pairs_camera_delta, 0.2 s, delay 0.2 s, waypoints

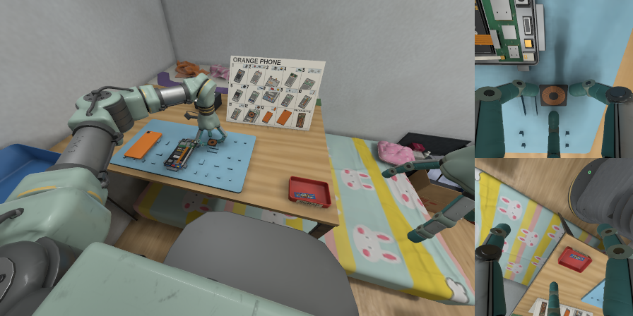R 377 96 320, 0 66 75, -97 -20 17, 142, tips 0 -82 147, 71 41 147, -71 41 147. L -116 -76 711, 0 67 74, -27 -72 64, 52, tips 0 34 135, 29 -17 135, -29 -17 135. Base. Camera 501, 0 -66 -75

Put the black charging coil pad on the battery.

R: position x=+0 y=+0 z=+0 rotation rx=+0.0 ry=+0.0 rz=+0.0 | L: position x=+0 y=+6 z=+7 rotation rx=+0.2 ry=-0.3 rz=-0.4 grip=+1 thumb thumb_x=+0 thumb_y=+1 thumb_z=+0 index index_x=-1 index_y=+0 index_z=+0 middle middle_x=+0 middle_y=+0 middle_z=+0 | base forward=+0 left=+0 turn_left=+0.0
